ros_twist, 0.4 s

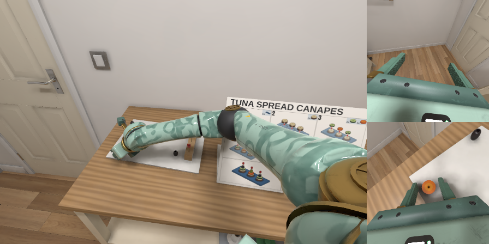R 649 -151 26, 65 17 -74, 26 -97 1, 52. L 281 573 324, 82 39 -43, 37 -92 -12, 110. Base. Head -38 38. Camera 123 -54 539, 62 -49 -61, -62 -78 0

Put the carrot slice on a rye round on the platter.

right_twist: {linear: {x: 0.001, y: 0.001, z: -0.002}, angular: {x: -0.01, y: -0.02, z: 0.00}}
right_gripper: {position: 0.029}
left_twist: {linear: {x: 0.000, y: 0.000, z: 0.000}, angular: {x: 0.00, y: 0.00, z: 0.00}}
left_gripper: {position: 0.110}
cmd_vel: {linear: {x: 0.000, y: 0.000}, angular: {z: 0.000}}
head: {pan: 0.00, tilt: 0.00}
